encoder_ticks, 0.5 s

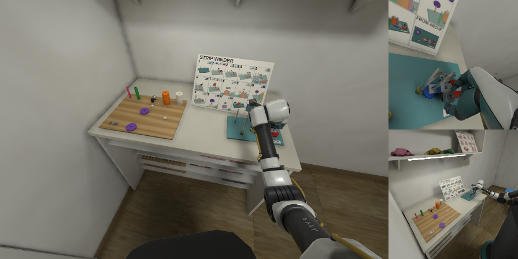R joints 34 20 82 -9 -87 44, 560 -451 53, -1 0 -100, 61 -79 0, 17, tips 14 24 124, 15 69 125, 7 43 69, -9 40 59, -22 40 54. Torso joints 317. Base. Head -8 43. Camera 101 -15 598, 68 -10 -72, -14 -99 1
2433,2277,2977,1950,1056,2554,17,14,24,124,15,69,125,7,43,69,-9,40,59,-22,40,54,317,0,0,2048,1956,2538

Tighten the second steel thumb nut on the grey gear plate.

2383,2458,3023,2487,1185,1982,17,15,24,124,15,69,125,7,44,74,-9,41,63,-21,39,59,317,0,0,2048,1956,2538
